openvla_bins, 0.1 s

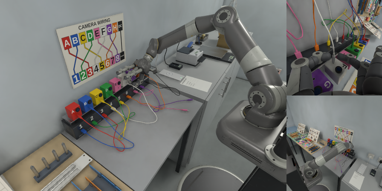R -74 -68 1024, -55 84 -1, -39 -27 -88, 17, tips 0 -22 158, 30 124 158, 0 18 160, -30 124 158. Base. Camera 1558, 1 -80 -60

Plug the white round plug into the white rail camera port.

129 130 127 127 128 129 26 128 128 128 128 128 128 128 128 128 128 128 128 128 128 128
